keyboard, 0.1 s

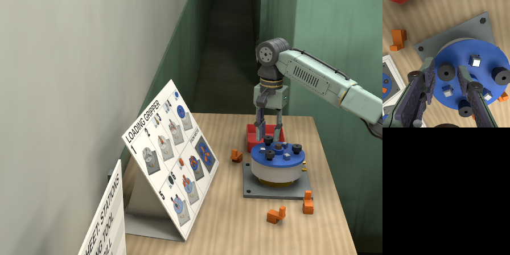R 224 664 1458, 0 100 0, 88 0 -47, 34. Base. Camera 1656, 0 40 92, 100 0 0

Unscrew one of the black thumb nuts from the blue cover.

> e12
